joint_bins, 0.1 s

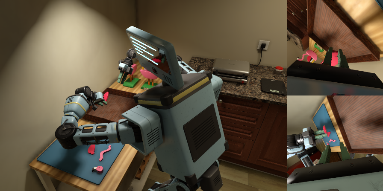R joints 119 24 -77 79 -62 76 46, 540 3 310, -11 63 -77, 15 -75 -64, 30. L joints 105 54 -75 103 107 -65 6, 527 167 213, 12 -62 -78, 65 64 -41, 18. Torso joints 426. Base. Camera -476 672 1010, 63 -54 -56, -67 -74 -3

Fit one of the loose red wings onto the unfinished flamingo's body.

128 128 128 128 128 128 128 70 124 122 132 129 127 134 107 0 128 128 128 128
